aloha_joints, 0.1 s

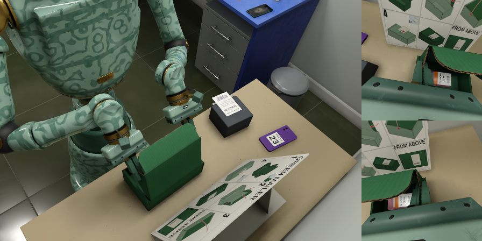R joints 33 23 -53 116 38 -107 87, 486 -102 957, 67 2 -74, 5 -100 2, 2. L joints 19 14 -37 118 29 -104 70, 479 108 955, 68 -4 -73, -6 -100 0, 3. Torso joints 399. Base. Camera 820 -301 1761, -41 42 -81, 63 77 8
[0.340, 0.251, -0.652, 2.061, 0.498, -1.818, 1.216, 0.02, 0.576, 0.405, -0.919, 2.022, 0.656, -1.874, 1.522, 0.02, 0.399, 0.000, 0.000, 0.000]

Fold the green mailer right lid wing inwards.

[0.272, 0.234, -0.703, 2.071, 0.280, -1.733, 1.334, 0.00, 0.512, 0.370, -0.965, 2.023, 0.445, -1.875, 1.653, 0.00, 0.399, 0.000, 0.000, 0.000]
